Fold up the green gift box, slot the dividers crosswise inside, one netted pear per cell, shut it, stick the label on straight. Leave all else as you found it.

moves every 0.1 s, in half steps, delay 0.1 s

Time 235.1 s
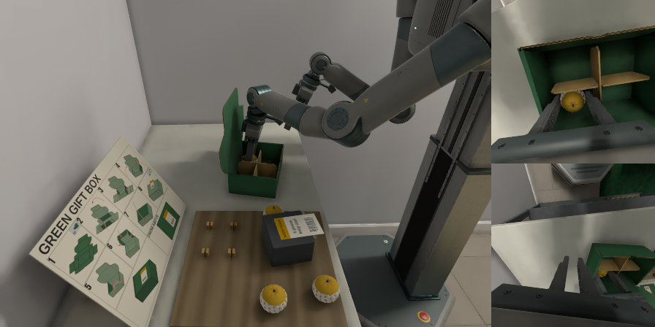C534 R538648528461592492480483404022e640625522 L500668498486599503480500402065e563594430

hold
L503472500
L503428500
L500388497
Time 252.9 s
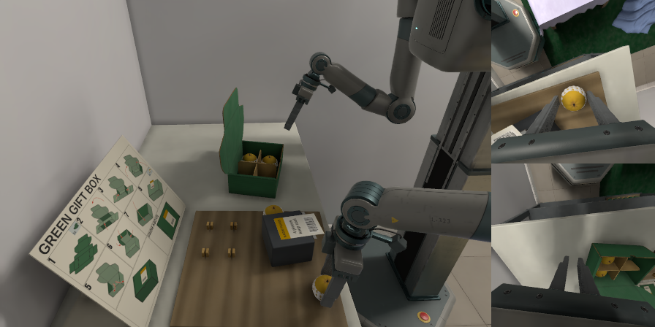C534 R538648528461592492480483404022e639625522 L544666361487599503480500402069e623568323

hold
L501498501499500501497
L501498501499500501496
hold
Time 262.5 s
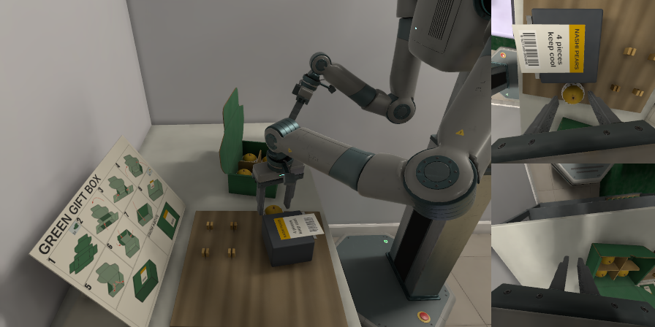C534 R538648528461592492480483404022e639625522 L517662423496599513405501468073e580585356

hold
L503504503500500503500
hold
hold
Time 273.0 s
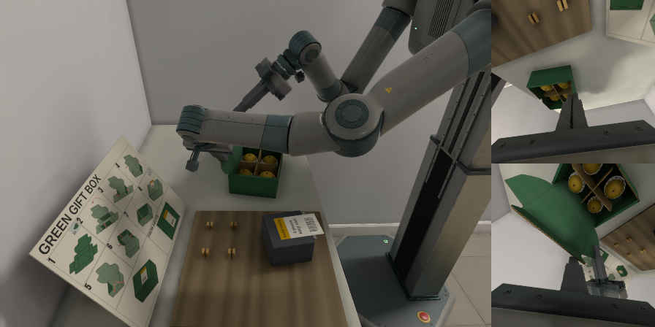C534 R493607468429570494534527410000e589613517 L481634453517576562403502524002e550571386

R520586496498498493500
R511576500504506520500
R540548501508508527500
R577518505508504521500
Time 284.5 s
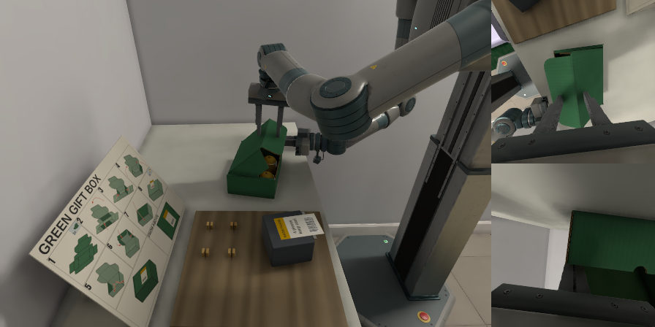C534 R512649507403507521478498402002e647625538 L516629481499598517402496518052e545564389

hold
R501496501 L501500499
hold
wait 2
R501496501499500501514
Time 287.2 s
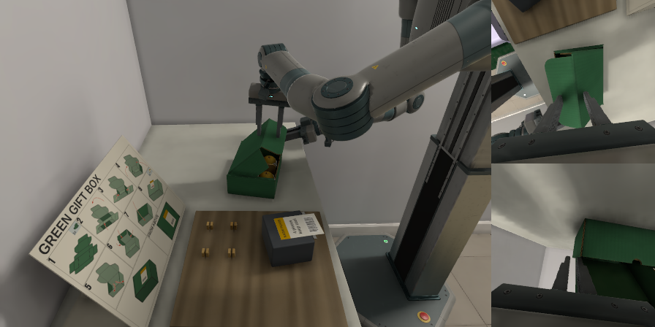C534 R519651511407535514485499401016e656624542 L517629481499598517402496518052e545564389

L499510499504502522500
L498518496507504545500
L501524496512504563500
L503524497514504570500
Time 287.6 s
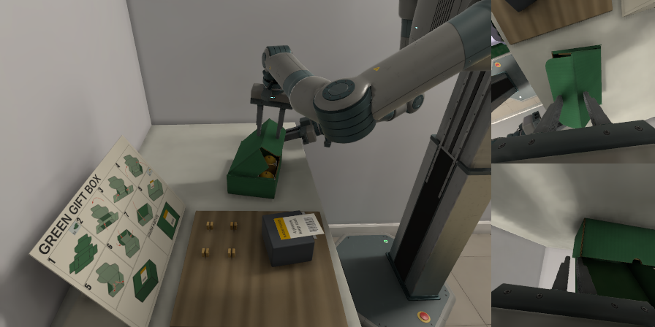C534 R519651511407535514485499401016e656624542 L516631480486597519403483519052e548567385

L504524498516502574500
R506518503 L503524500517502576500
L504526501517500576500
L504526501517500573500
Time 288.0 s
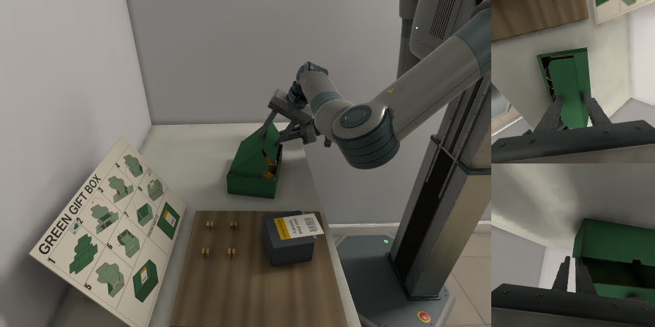C534 R519651511407535514485499401016e656624542 L516635480450582527418445517052e559579377

L510532501516500569500
L517538499514500562500
L523544499509500544500
L524544498505500527500e555544496
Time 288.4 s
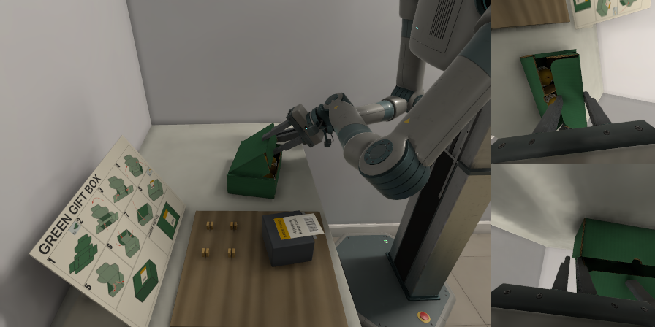C534 R519651511407535514485499401016e656624542 L518640480425557533443418511052e575593374

L518532498e528522499
Le513510498
hold
hold
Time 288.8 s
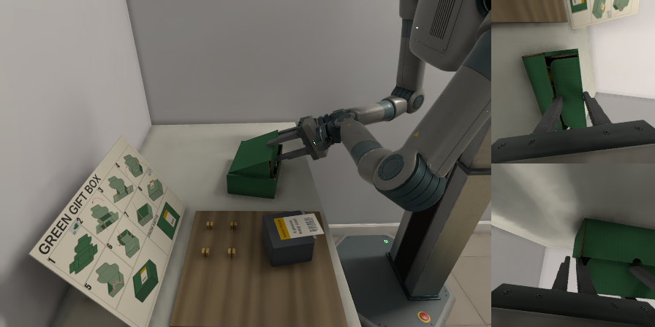C534 R519651511407535514485499401016e656624542 L520645479420550534450414510052e578596374

hold
L507502501497500486500
L514504499495500470500
L518504498491500459500
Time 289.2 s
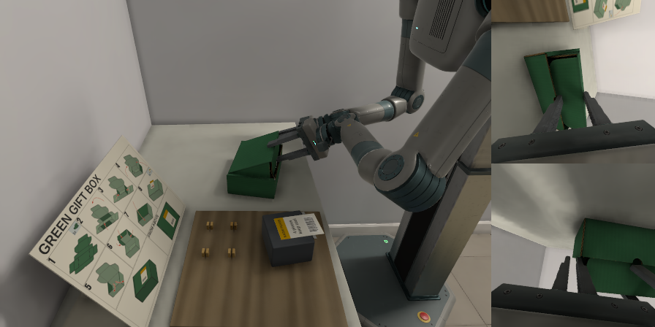C534 R519651511407535514485499401016e656624542 L521646479423555533445417511052e577595374

R506514503 L521506498491500454500
R512500505 L527516498488500445500
R522482512 L531528496488500440500
R545470519 L530536497486500438500e439450519
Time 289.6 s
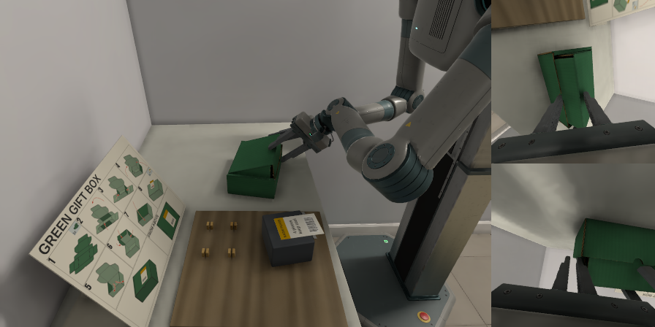C534 R520651511408537514485499401016e657624542 L524648478441576529425436515052e569589375

R560462526 L527542498489502441500e446456523
R556472522 L520546499491500451500
L514546499493500461500
L508534500
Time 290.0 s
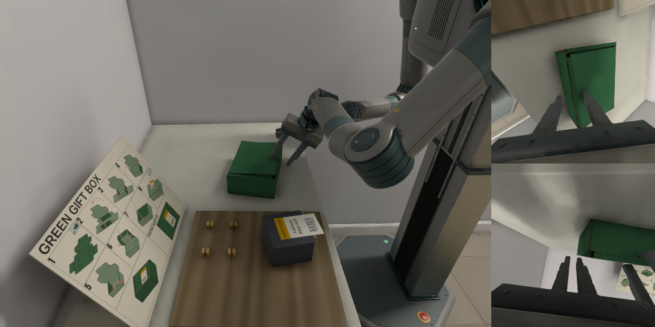C534 R527647515408538514485500401016e663622546 L527654478463589525411458518052e563584377

hold
hold
hold
hold
hold
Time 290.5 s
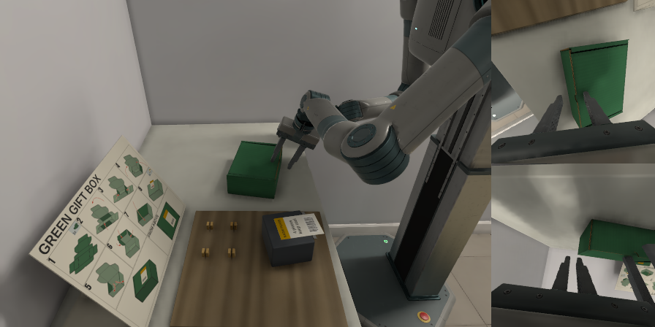C534 R528646515408537514485500401016e664622547 L528657478470592524408465519052e561583379

hold
R503500500
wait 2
L506468484500498503500
L513432468502498507496
L519408441502494515500
L526410418505492521496
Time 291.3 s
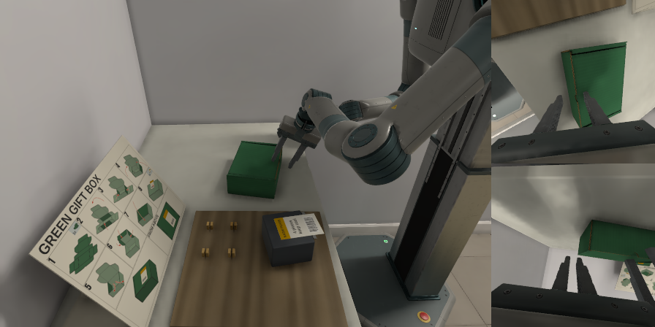C534 R528646515408538514485500401016e664622547 L528651475468592524409463518048e562581374

R503500500 L534436395505490527500
R499498499501500499514 L538458382507490528496
R476496497499494486500 L543478374505490530500
R453492492500488470500 L543490371505490530496e612482375
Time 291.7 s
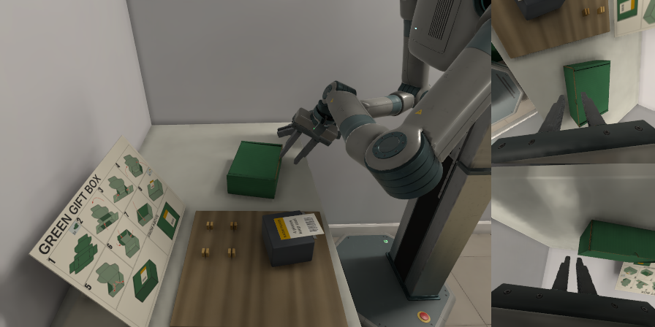C534 R528646515409538514485500401030e663622547 L533641459454585525414451512040e573579356

R433490490500482459500 L544496369504490528500
R426490486500480453500 L541498370505490527496
R426490486499478450500 L544498369505490527500
R427486485499478450500e323494530 L546498368507490528496
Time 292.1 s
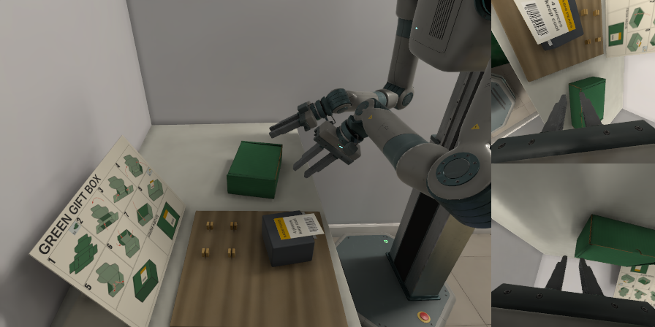C534 R517645513417556507493502400030e640624554 L540641438441577524422438506032e593574337

R430484484499476450500e321484520 L548498368505490530500
R431484486499478450500e322476510 L548498368505490530496
R430484487499478450500 L547498369504492528500
R434482488500480453500 L543500374504492528500
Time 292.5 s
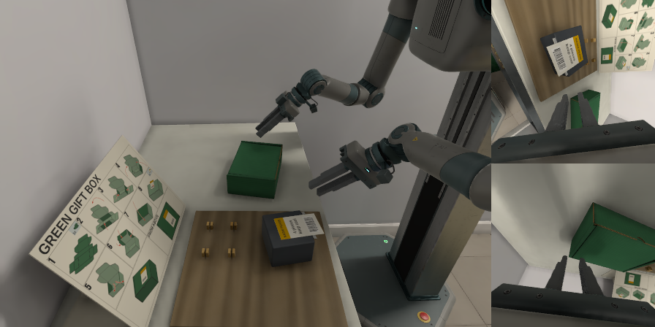C534 R506644511435576498506502400030e613622556 L547641417428566523432426499024e615565323

R453486492499484466500 L531512395505492527500
L517530420505492527500
R494496500 L500554456505492524500e517530511
L487568482504492522500
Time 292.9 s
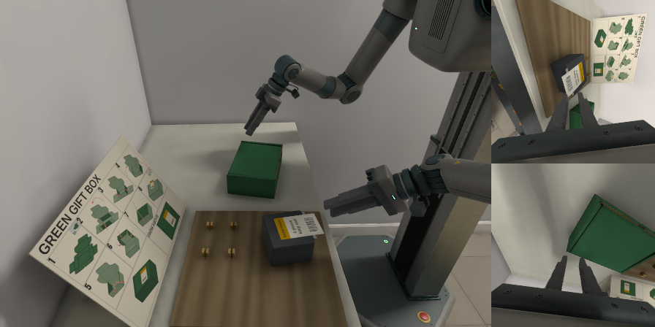C534 R498642509450586493514500401030e599617555 L551644400418554521444418494024e625560319

L484554499
L490532502
L496510502
hold
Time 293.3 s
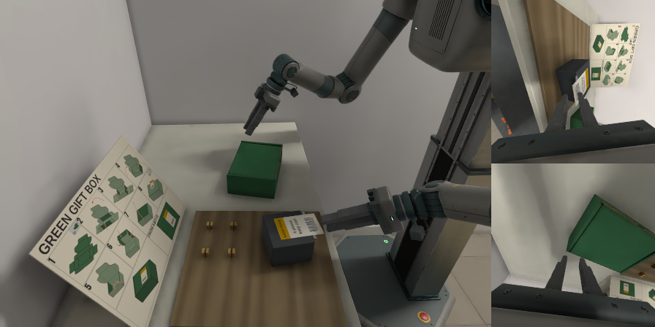C534 R498642509450586492515500401030e598617555 L549652399414547519451413491024e625567322

hold
hold
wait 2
R502498504 L500498503
hold
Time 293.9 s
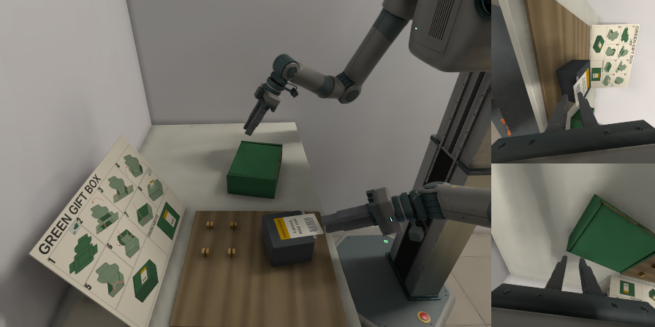C534 R498642509450586492515500401030e598617555 L549652399414547519451413491024e624567322

hold
L487498505
L475498510
R501498501 L464500510
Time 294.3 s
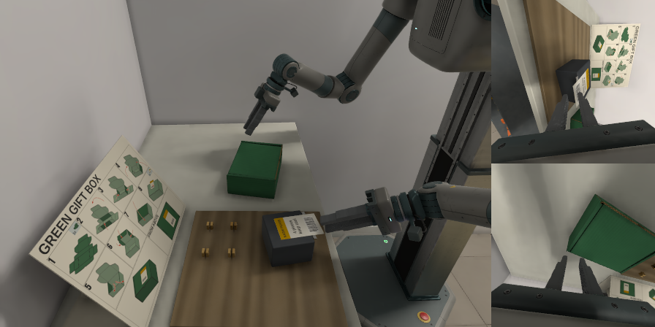C534 R498642510450586493515500401030e598617555 L547652399414547519451413491024e624568323

L462500511500502500476
L473496508
L486490506
L497502503
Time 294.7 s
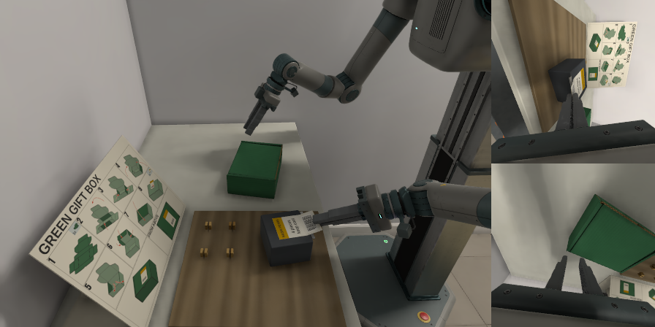C534 R499641510450586492515500401030e598617555 L542649400412544519454412492000e622568323

L500508503
L500508503
L502508504
hold
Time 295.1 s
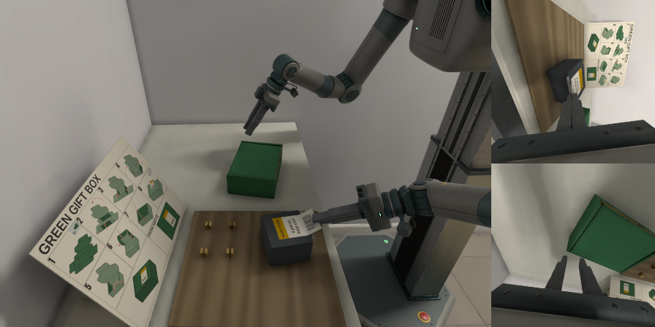C534 R498642509450586492515500401030e598617555 L542649400413545520453412492000e622568323

hold
hold
L495476506
L488444508
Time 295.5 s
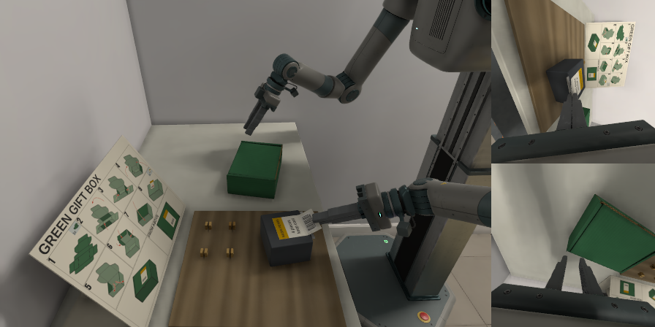C534 R498641509450586493515500401030e598617555 L542649400413545520452412492000e622567323

L481414515
L476402529500504500500
L473414562500508500500e466486501
L467432598500514500500e446516521
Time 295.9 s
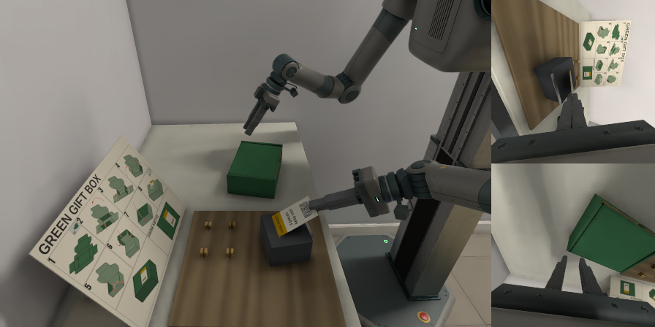C534 R498642510450586493514500401030e598617555 L538635404414547521451413492000e620562321

L461456628500516500500e425548543
L455476643500518500500e415566557
L455490652500520500500e409574572
L454498653500520500500e406572582
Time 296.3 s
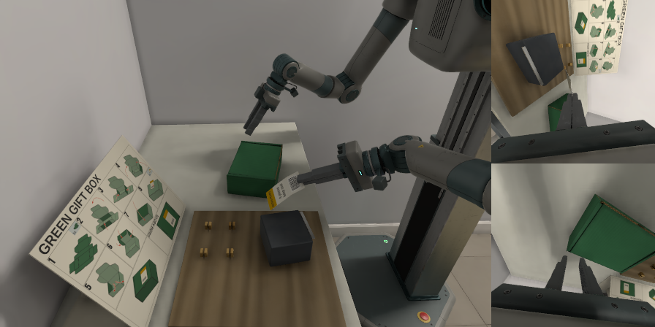C534 R498642509450586493515500401030e598617555 L531630425416547529450413496000e607571328

L455504655500520500500e405568589
L455504655500520500500e403560593
L455506655500520500500e403554599
L455506652500520500500e405546603
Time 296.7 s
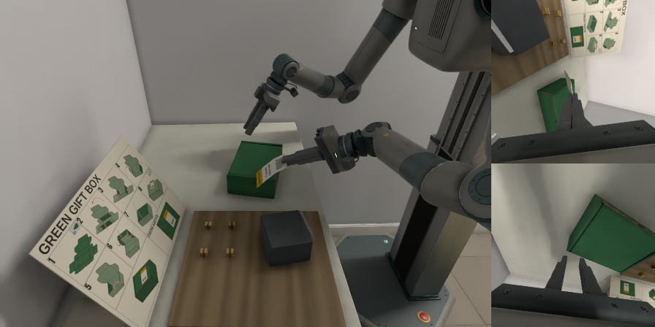C534 R498641509450586493515500401030e598617555 L523631449420547537450413502000e593581343

L457506653500520500500e408538606
L455506652500518500500e410530610
L454506653500520500500e413522613
L458506646500518500500e421516609
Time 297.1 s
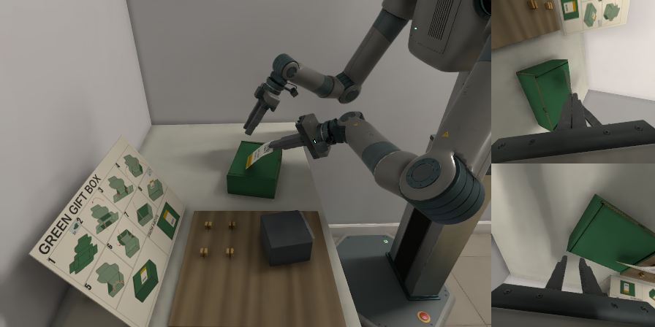C534 R498641510450586493515500401030e598617555 L516633473424547545451413507000e578587360

L470502606500514500500e442508580
L485500560
hold
hold
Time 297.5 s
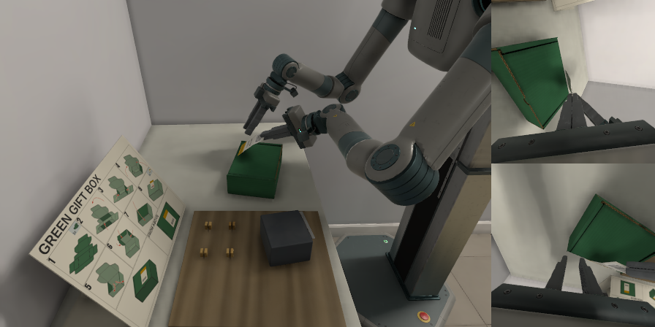C534 R498642510450586492515500401030e599617555 L512633487427547550451413510000e571588370

hold
hold
hold
hold
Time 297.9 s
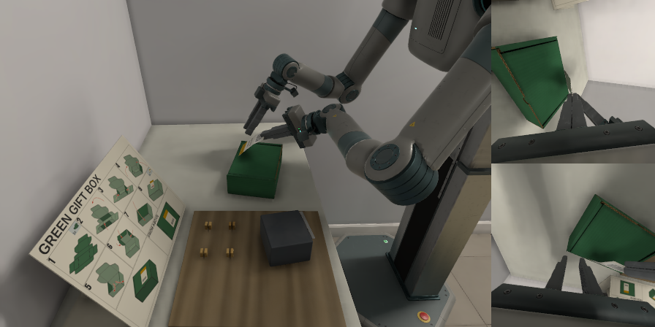C534 R498642510450586492515500401030e599617555 L512633487427547550451413510000e571588370

L501500499
hold
hold
hold
L503498500
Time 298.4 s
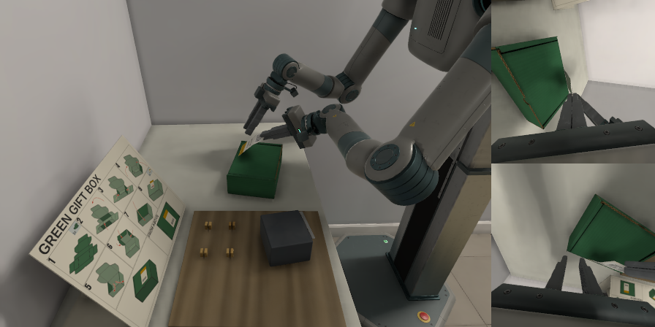C534 R498642510450586492515500401030e598617555 L512633486427547550451413510000e571588370

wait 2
L506510500
L510520498
L511530497
L514534497
L515534498
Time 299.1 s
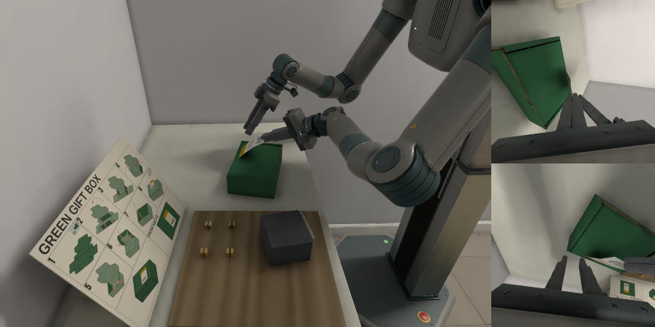C534 R498642510450586492515500401030e598617555 L513637486427547550451413510000e574590370

R501498493501500499500 L517532496
R496504461501500496500 L518532498
R487510423502500491500 L520532496
R480514395502500489500 L517532496
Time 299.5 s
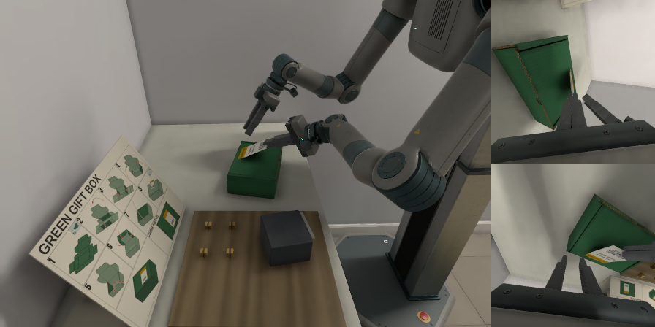C534 R498642508451587493515500401030e598617554 L515642486427547550451413510000e576593370

R479518390502500486500 L517534496e514512505
R484528414502500483500 L511534497e512512505
R492538447503500479500 L511534500e510512507
R498546476503500476500 L507524501
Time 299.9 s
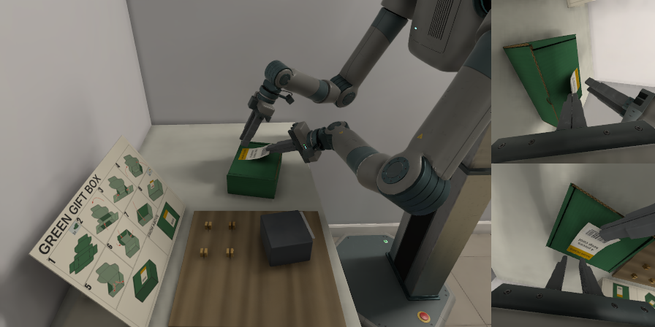C534 R494646491459591494514500401030e588614538 L517648485427547550451413510000e580596371

R501548493503498476500
R503536500502498480500
hold
hold
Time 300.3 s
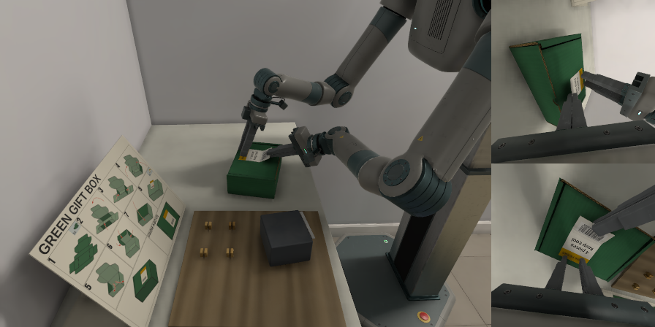C534 R494653489470595496515500401030e583612535 L517650485427547550451413510000e581597371

L504498501
hold
hold
hold
